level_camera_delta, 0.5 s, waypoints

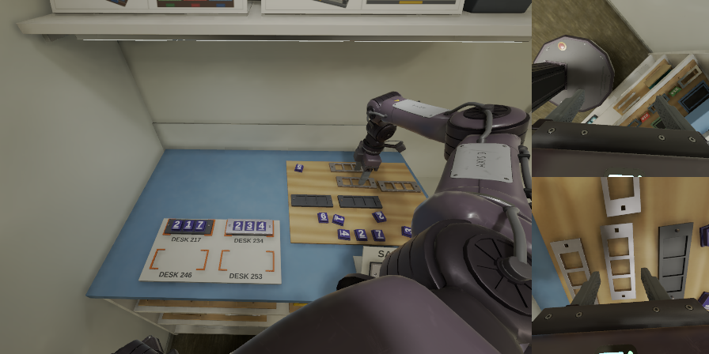R 359 583 572, 0 100 0, -8 0 -100, 63. L -208 611 4, -12 99 0, -62 -7 78, 110. Base. Head -34 46. Camera 641, 0 72 69, 100 0 0

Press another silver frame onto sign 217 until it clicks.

R501534501 L500500500500499500500 B500500500 E502500
